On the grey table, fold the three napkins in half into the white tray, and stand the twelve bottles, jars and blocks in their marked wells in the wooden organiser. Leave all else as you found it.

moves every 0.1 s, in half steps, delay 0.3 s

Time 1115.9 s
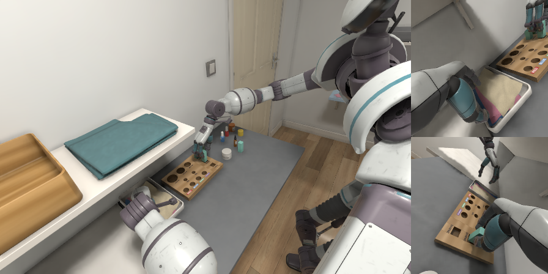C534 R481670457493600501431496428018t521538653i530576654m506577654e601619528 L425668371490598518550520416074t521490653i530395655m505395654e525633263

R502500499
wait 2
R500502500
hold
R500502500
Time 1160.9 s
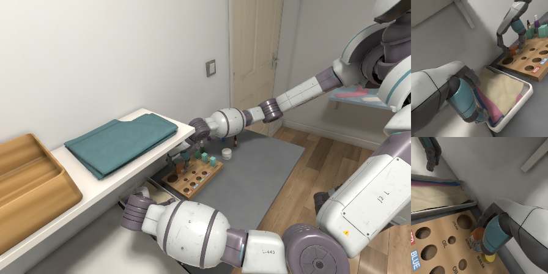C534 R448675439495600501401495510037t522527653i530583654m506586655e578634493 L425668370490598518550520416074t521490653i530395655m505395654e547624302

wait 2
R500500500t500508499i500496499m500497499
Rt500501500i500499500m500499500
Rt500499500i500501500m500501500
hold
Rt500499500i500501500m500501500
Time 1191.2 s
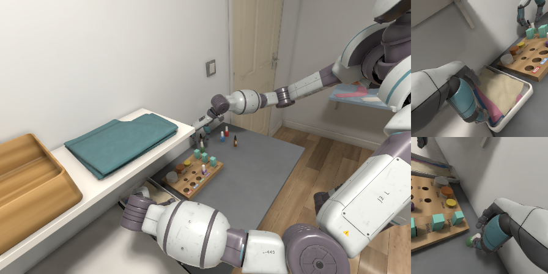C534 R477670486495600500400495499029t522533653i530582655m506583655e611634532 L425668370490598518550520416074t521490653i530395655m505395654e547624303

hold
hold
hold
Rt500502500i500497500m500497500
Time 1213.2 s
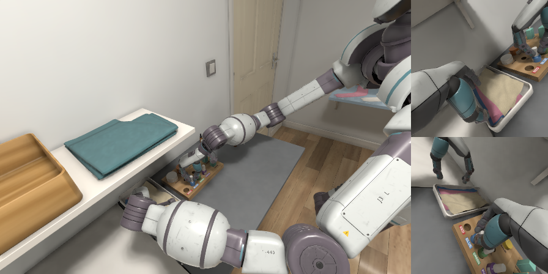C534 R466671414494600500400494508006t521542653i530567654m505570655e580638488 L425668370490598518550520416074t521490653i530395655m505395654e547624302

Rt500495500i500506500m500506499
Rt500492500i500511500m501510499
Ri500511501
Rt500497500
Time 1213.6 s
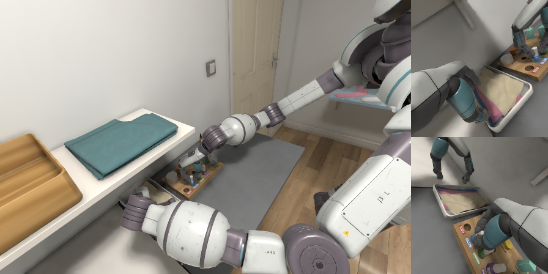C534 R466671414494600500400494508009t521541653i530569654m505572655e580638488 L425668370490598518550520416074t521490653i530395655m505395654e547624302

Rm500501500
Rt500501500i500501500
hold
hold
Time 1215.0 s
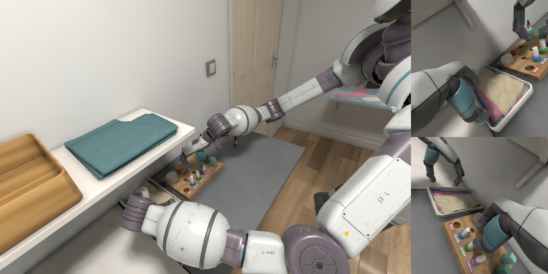C534 R473661428491600501401491508028t521534653i530582655m506582654e588637504 L425668370490598518550520416074t521490653i530395655m505395654e547624303

R543496584500502500500e555494567
R542496587501502502500
R541496585
R543498584500500500500
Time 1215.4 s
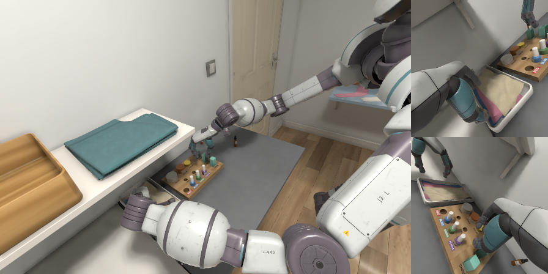C534 R482659446489599501401489508028t521534653i530582655m506582654e600637519 L425668370490598518550520416074t521490653i530395655m505395654e547624302

R541498585e565482563
R541498585501500502500e568476564
R541500585e570476560
R541504585498500501500t500499500i500501500m500501500e570476556
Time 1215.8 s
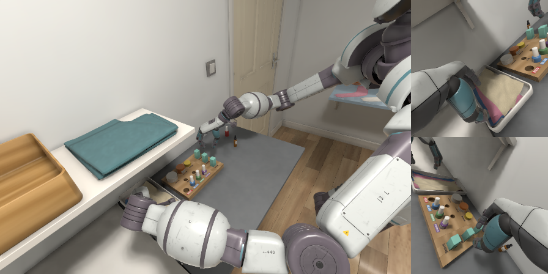C534 R491658464488599501401488509028t521534653i530582655m506582654e613634533 L425668370490598518550520416074t521490653i530395655m505395654e547624302

R539504586498500501500e570474553
R539502586501500502500e571470550
R539502586501502502500e572466547
R538504587499502503500e571462546
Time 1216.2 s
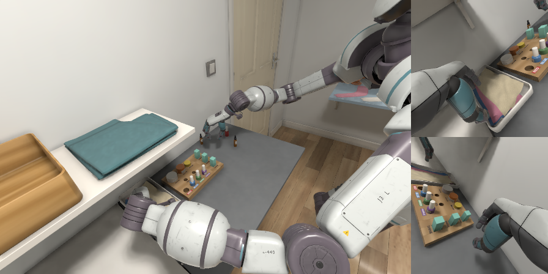C534 R499658482487599501401486509029t521533653i530583655m506583654e628629545 L425668370490598518550520416074t521490653i530395655m505395654e547624302

R538508585e571460543
R539508586
R541506585501500502500
R542508582t500499500i500501500
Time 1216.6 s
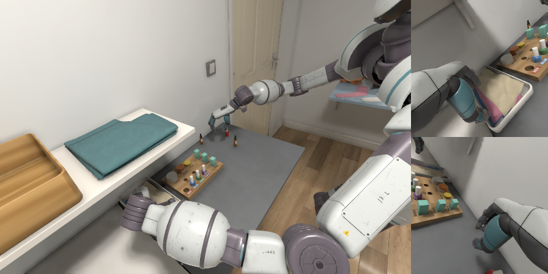C534 R507659501485599502402485509030t521533653i530583655m506583654e644621555 L425668370490598518550520416074t521490653i530395655m505395654e547624302

R541510574499500503500
R533514562
R519524538
R506534513
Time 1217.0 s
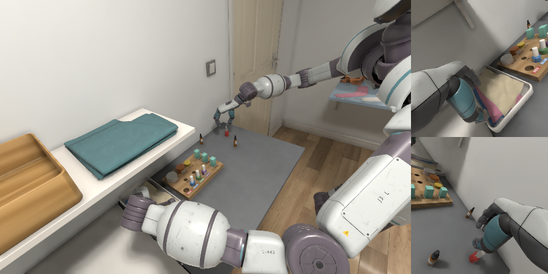C534 R516661518484599502402483509030t521533653i530583655m506583654e658612562 L425668370490598518550520416074t521490653i530395655m505395654e547624302

R500524500
R499510498
hold
hold
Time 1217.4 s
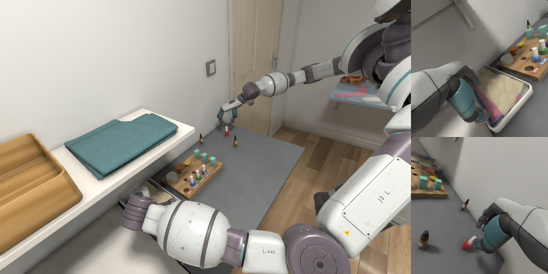C534 R519666525483599501402483509031t521532653i530584655m506583654e662611563 L425668370490598518550520416074t521490653i530395655m505395654e547624302

R502504499i500499500
R501512497t500501500
R501518497m500499500
R499522498t500502500i500499500
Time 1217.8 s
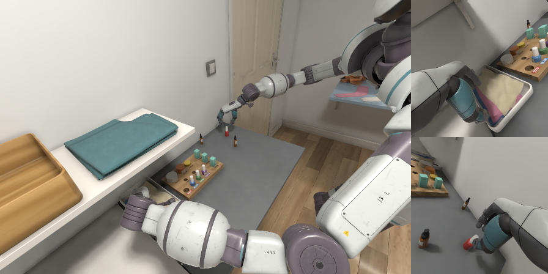C534 R519666525483598502402483509031t521532653i530584655m506583654e662611563 L425668370490598518550520416074t521490653i530395655m505395654e547624302

R501524497t500501500e498506497
R501526497e501506497
R502520499
R502512499
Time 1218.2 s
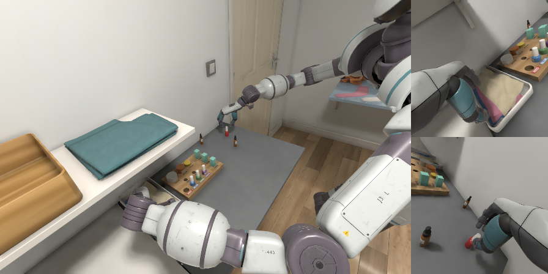C534 R519670524483598501402483509029t521534653i530583655m506583654e662613562 L425668370490598518550520416074t521490653i530395655m505395654e547624302

hold
R499502498
hold
R500500500
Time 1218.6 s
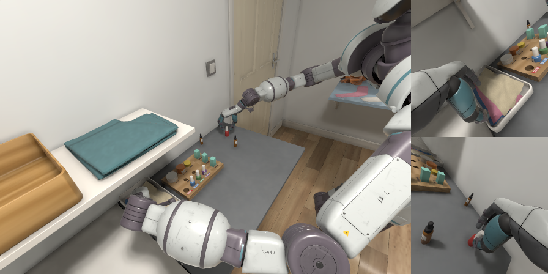C534 R519674524483599502402483509028t521534653i530582655m506582654e662614561 L425668370490598518550520416074t521490653i530395655m505395654e547624302

Rt500501500i500497500m500498500
Rt500505500i500494500m500495500
Ri500494500m500495500
Rt500505500i500494500m500495500
Rt500504500i500494500m500495500
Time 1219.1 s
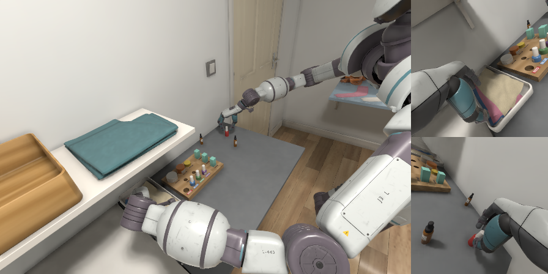C534 R519674524483598502402483509026t521534653i530581655m506581654e662614561 L425668370490598518550520416074t521490653i530395655m505395654e547624302

Rt500504500i500494500m500495500
Rt500504500i500494500m500495500
Rt500504500i500493500m500495500
Rt500501499i500498499m500499499
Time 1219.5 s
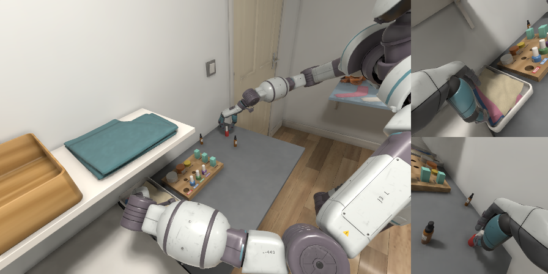C534 R519674524483599502402483509013t522540653i530573655m506575655e662614561 L425668370490598518550520416074t521490653i530395655m505395654e547624302

Rt500504499i500498499m500499499
Rt500508498i500497498m500498499
Rt500506498i500498499
Rt500506499i500496499m500496499
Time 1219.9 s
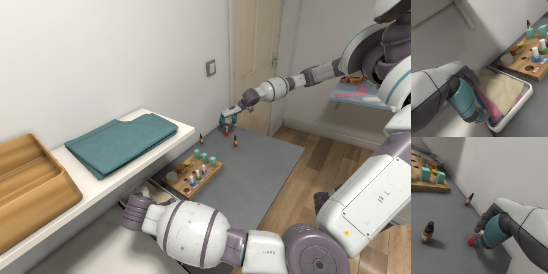C534 R519674524483599502402483509007t522542653i530567655m506572655e662614561 L425668370490598518550520416074t521490653i530395655m505395654e547624302

hold
hold
Rt500506498m501496498
hold
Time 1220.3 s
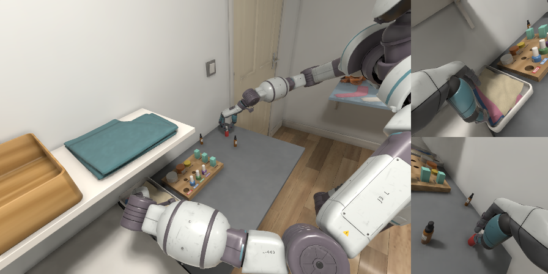C534 R519674524483598502402483509005t522544653i530566654m505572655e662614561 L425668370490598518550520416074t521490653i530395655m505395654e547624302

R500498500
R500482500
R500460500
R497440499
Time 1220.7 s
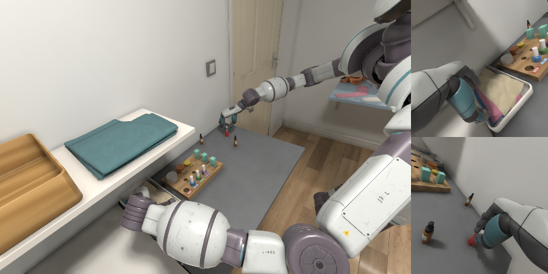C534 R519674524483599502402483509004t522544653i530565654m506572655e662614561 L425668370490598518550520416074t521490653i530395655m505395654e547624302

R497430495
R488428477
R480436460i499499499
R472454447
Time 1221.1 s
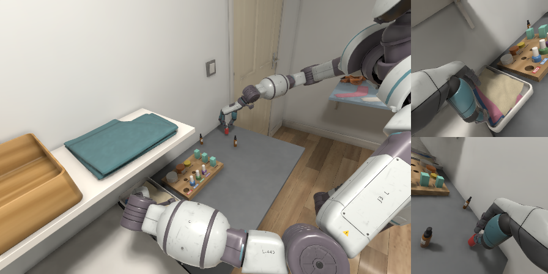C534 R519664524483598502402482509004t522544653i530565654m506572655e661610563 L425668370490598518550520416074t521490653i530395655m505395654e547624302

R467474443t500508498i500498499m500495498e446524484
R462486434500498500500t500507498i500498500m500496498
R457486430t500506498
R455488424
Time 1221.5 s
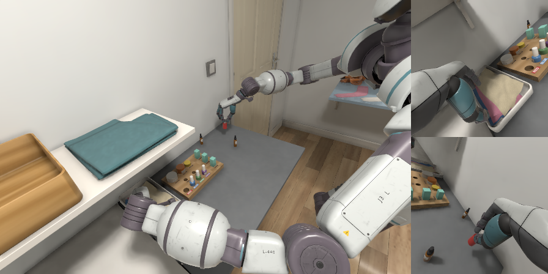C534 R515653515483598501402483509004t522544653i530566654m506572655e653613561 L425668370490598518550520416074t521490653i530395655m505395654e547624302

R452490419500498500500
R450492416
R450492416e419530453
R451494413501498502500
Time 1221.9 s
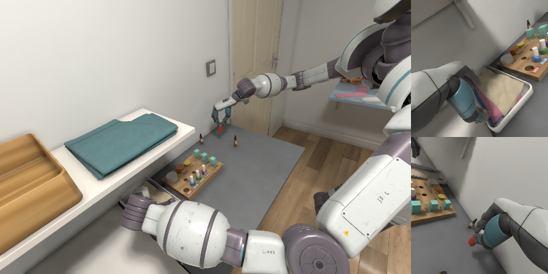C534 R506650500483599501402483508004t522544653i530566655m506572654e638622554 L425668370490598518550520416074t521490653i530395655m505395654e547624302

R449494414
R451498413500498500500
R452498415
R454500418500498500500e430512444
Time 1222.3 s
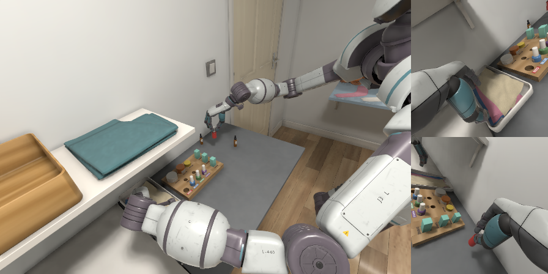C534 R495649482483598501402482507004t522544653i530566655m506571654e621628543 L425668370490598518550520416074t521490653i530395655m505395654e547624302

R455500420e437508447
R458502420501496502500e440508445
R459506419t500508498i500498499m501495498e444512443
R459510422501496502500t499506498i500499499
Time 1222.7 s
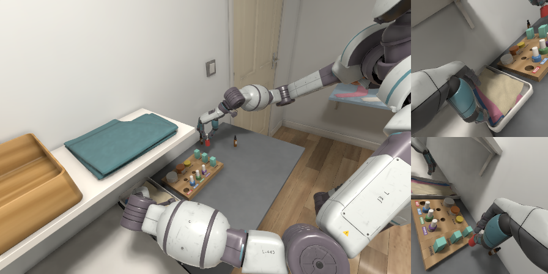C534 R485649464483599501402483506004t522544653i530566655m506571654e606631530 L425668370490598518550520416074t521490653i530395655m505395654e547623302

R456512426
R454524430500498500500t499507498m500495498
R451534432498496501500t500508498i500498500
R450536434t500509498e461504442
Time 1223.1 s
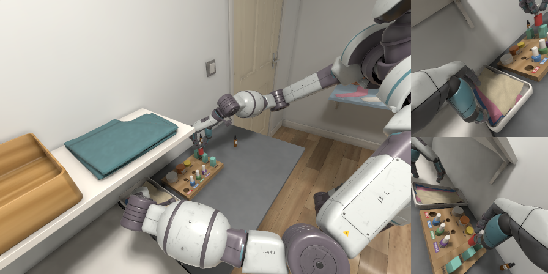C534 R476650447483599501402483503004t522544653i530566654m506572654e594634518 L425668370490598518550520416074t521490653i530395655m505395654e547624302

R452534433501498502500i500497499m500494498e461500442
R454524425e459498434
R458518418e458500427
R464512414e460498428
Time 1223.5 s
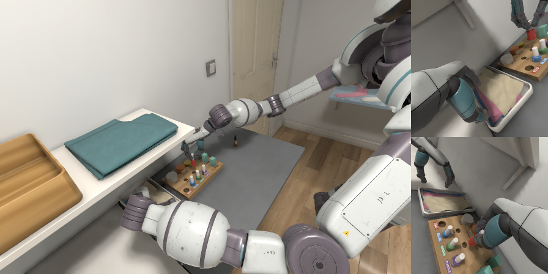C534 R466657433483599500401483501004t522544653i530566655m506572655e585634504 L425668370490598518550520416074t521490653i530395655m505395654e547624302

R471510419
R495508428
R518510442
R519520467t499508498i499498500
